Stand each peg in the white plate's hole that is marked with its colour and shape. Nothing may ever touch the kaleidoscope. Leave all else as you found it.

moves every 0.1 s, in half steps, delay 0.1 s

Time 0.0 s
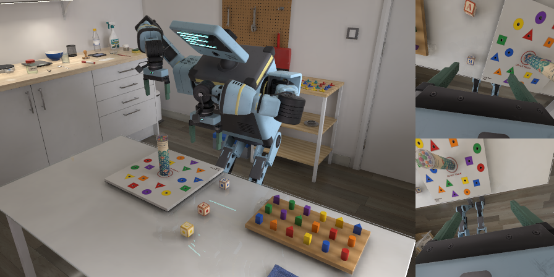C525 R443619624501600499417501556110e424552698 L498647549500600499417501556110e572603532

hold
R500494500 L500494500e496506500
R500482500e490496502 L500482500e496510500
R502468501e486484502 L500466500e493506501
R500454500499500502500e490472502 L500452500e491494504
R500448500e494468504 L500448500497500501500e490488506
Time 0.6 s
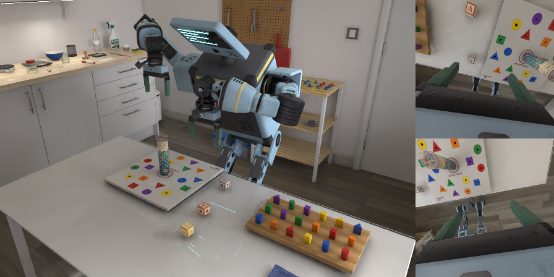C525 R444614624500600499417501556110e423551698 L498641549500600499417500556110e572604533

R500452500e498464504 L500452500e495480506
R500460500e499464502 L500458500e496476507
R500460500500500500500e501464503 L500460500e496476507
R500464500e501464503 L500464500e498476508
R500462500e501462503 L500462500e497476510
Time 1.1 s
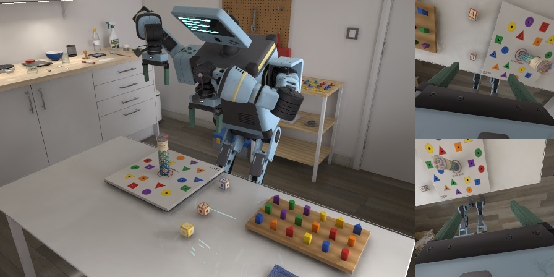C525 R444601624500600499417501556110e422542699 L498628549499600498417500556110e570598534

R502460501e501460503 L500462500e497474510
R500462500e504458502 L500464500e498476513
R500466500e502458501 L500468500e497480514
R498478499e499458497 L500478500503502499500e499486515
R499492497501500498500e498476495 L500496500e496502512
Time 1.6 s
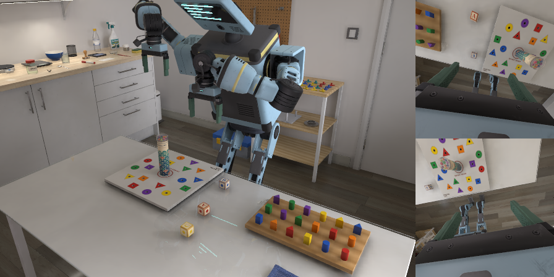C525 R444591624500600499417501556110e423528699 L498618549499600499417500556110e569591538

R499504497 L500506500501500498500e497512505
hold
hold
hold
hold
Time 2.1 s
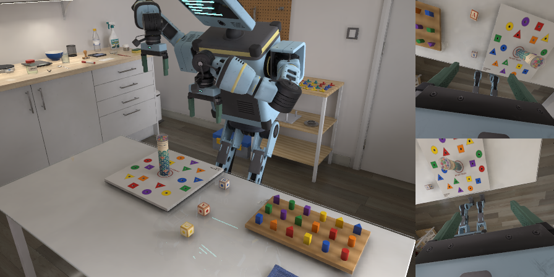C525 R443592624501600499417501556110e422528698 L498619549500600499417501556110e569593539

B500501495
B499502485
B498504473
B496506461
B496508450
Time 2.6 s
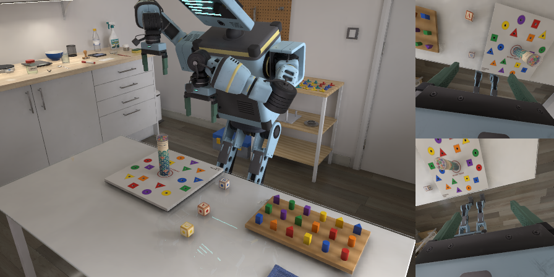C525 R442592629501600499420501561110e425528703 L493619551500600499421501561110e564593538

B495510442
B495511434
B494511428
B494512424
B494513422
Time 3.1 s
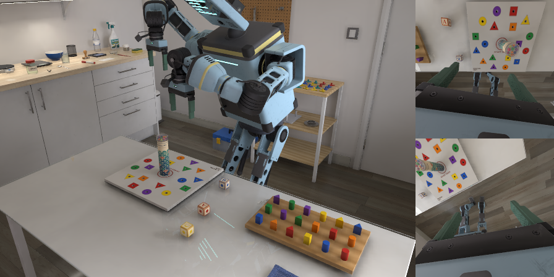C525 R443592656500600499439501580110e447528733 L471619567500600499440501580110e535593535

B495513422
B495512424
B495511429
B495510436
B495509443
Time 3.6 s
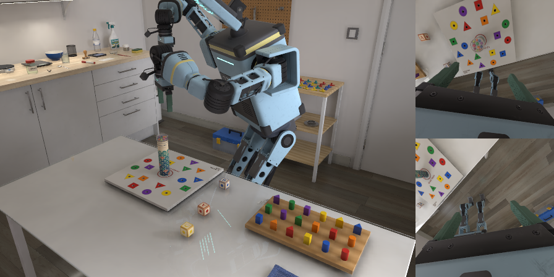C525 R450592680500600499461501592110e471528751 L455619587500600499461501592110e511593539

B496507453
B497506463
B498504475
B499502487
hold
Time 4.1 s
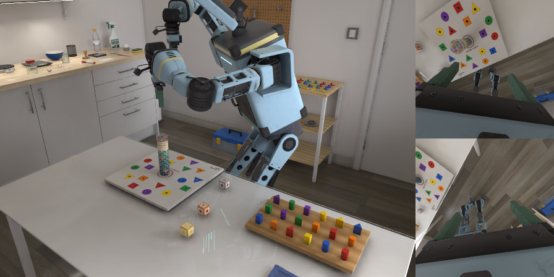C525 R457592692500600499475501597110e490528761 L448619600499600499475501597110e495593545

hold
L502500501500500500460
L521500502500500500460e508492488
L544500502500498500460e518480473
L565498490500496500460e535464453
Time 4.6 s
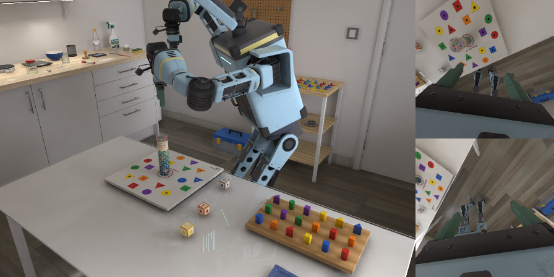C525 R457592692500600499475501597110e490528762 L451619600499600499475501597084e495592545

L580500478500492500465e551452438
L587500456500490500500e566458430
L589502437501488498500e582480425
L585500424501488498500
L577498418501488498500
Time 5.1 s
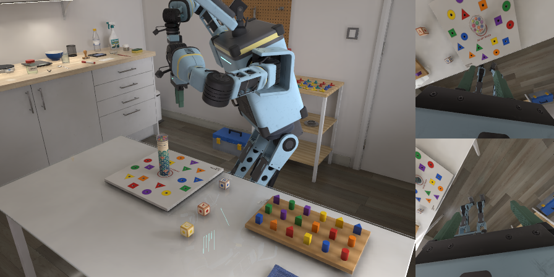C525 R457592692500600499475501597110e490528762 L473619590499600499467501594042e510583528

L572500413501488498500
L571500412501486498500
L569500411501486498500
L567500411501486498500
L566500408500484500500
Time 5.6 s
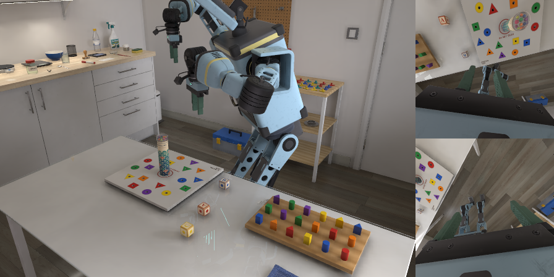C525 R457592692500600499475501597110e490528762 L492619566499600500456500590042e540584513

L565500410500484500500
L567502411498486499500
L567504411498486499500
L567508411500484500500
L566514412500484500500e613496529
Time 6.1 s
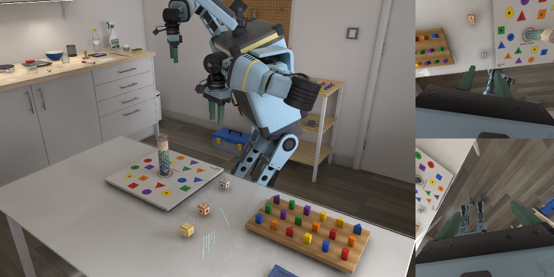C525 R457592692500600499475501597110e491528762 L510620542500600499444500583042e576582511

L567524415500484500500e605496537
L569532420500486500500e598494542
L570540423500486500500e585490545
L569550429500486500500e576492545
L569558434500486500500e565492544
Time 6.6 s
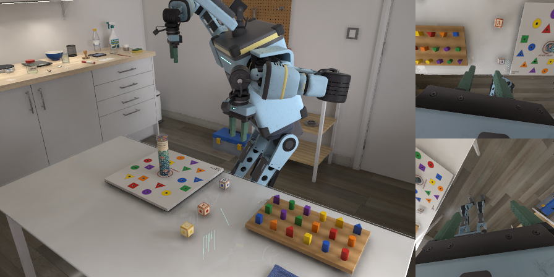C525 R457592692500600499475501597110e490528762 L529628520500600500433500574042e604580522

L568566440498486499500e552492539
L563574449498486499500e546498534
L559582458499486502500e535500529
L554590464499488502500e521502520
L546594471498488499500e511504510
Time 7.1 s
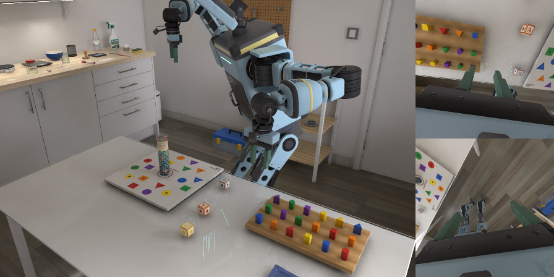C525 R457592692500600499475501597110e491527762 L547648506500600500424499565042e618579532

L534592481498490499500e500508500
L524586487498494499500e491510491
L515572492e491512491
L509560496500498500500e487510489
L503542499
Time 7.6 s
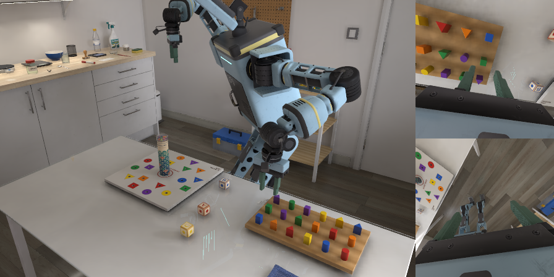C525 R457592692500600499475501597110e491528762 L555671502500600500421500561042e618581531

L500526500
L500514500
hold
hold
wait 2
L501518503
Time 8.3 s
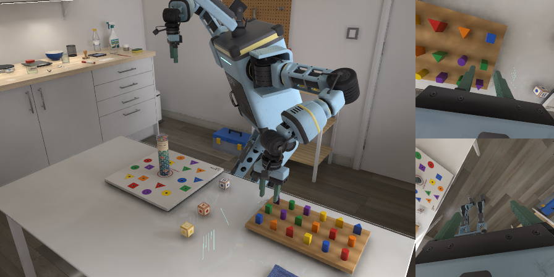C525 R457592692500600499475501597110e491528762 L555676502500600500420500561042e615582530

L503536504
L501546503
L502544501
L500534500
L500524500
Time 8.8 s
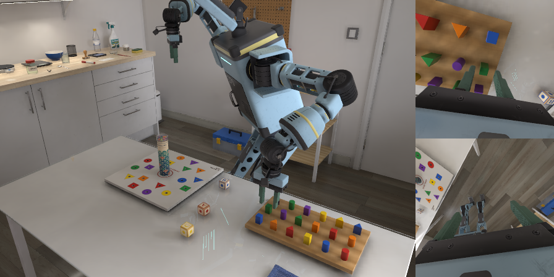C525 R457592692500600499475501597110e491528762 L555685503500600500420500561042e612583527

L500512500e499506497
Le504506502
hold
L502502501498502499460
L498498499499500502460
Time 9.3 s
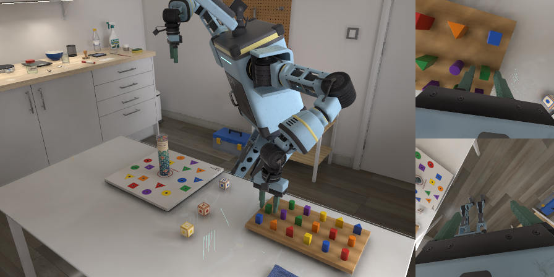C525 R457592692500600499475501597110e490528762 L555688503500600500421500561042e611585526

L500500500500500500460
hold
hold
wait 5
L497500501
hold
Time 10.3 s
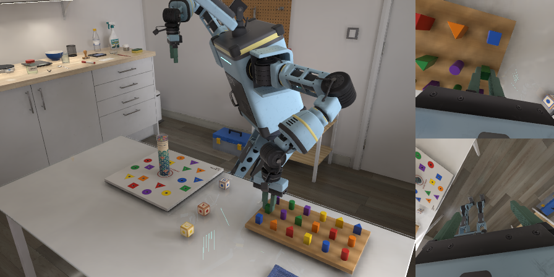C525 R457592692500600499475501597110e490528762 L555688503500600500421500561018e610585526

hold
L497478501
L495456502
L486438511
L471430517e516494513
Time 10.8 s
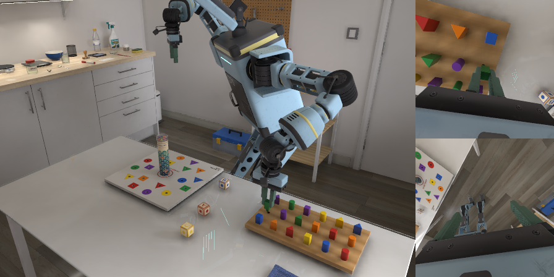C525 R457592692500600499475501597110e491528762 L554682503500600500421500561018e612583527

L447436530502502501500e495504497
L424450540e470506479
L409468548501502498500e445510462
L403484550501504498500
L402494549
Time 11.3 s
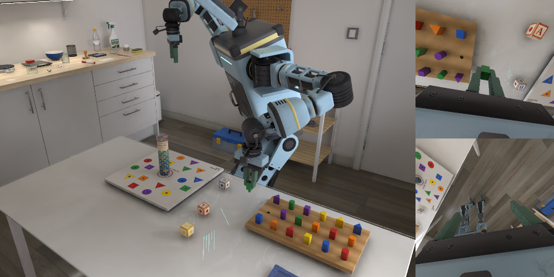C525 R457592692500600499475501597110e491528762 L536668513500600500422500562018e608583524

L403498550500502500500
L405500551500504500500
L403500552
L401498551500502500500
L403498552500502500500
